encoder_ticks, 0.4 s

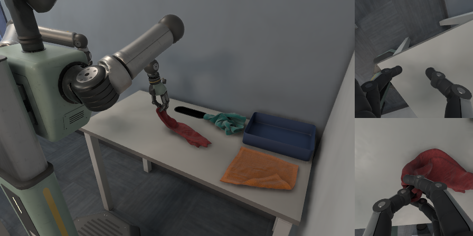R joints 113 13 -127 97 -66 12 -112, 550 -125 123, 9 -17 -98, 19 -96 18, 0, tips 0 -4 143, 23 -8 142, 0 13 150, -23 -5 143. L joints 114 56 -121 119 -75 6 -61, 457 303 134, 0 0 -100, 86 -51 0, 42, tips 0 31 145, 23 -103 129, 0 -29 147, -23 -103 129. Torso joints 679. Base. Camera -343 -773 726, 73 45 -52, 52 -85 -1
3336,2201,608,3156,1298,2185,775,0,0,-4,143,23,-8,142,0,13,150,-23,-5,143,3343,2691,677,3396,1198,2116,1355,42,0,31,145,23,-103,129,0,-29,147,-23,-103,129,679,0,0,2048

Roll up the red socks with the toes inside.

3309,2163,609,3132,1307,2184,760,0,0,10,135,23,-9,142,0,-6,142,-23,-5,142,3343,2690,677,3397,1198,2116,1356,42,0,31,145,23,-102,129,0,-29,146,-23,-102,129,679,0,0,2048
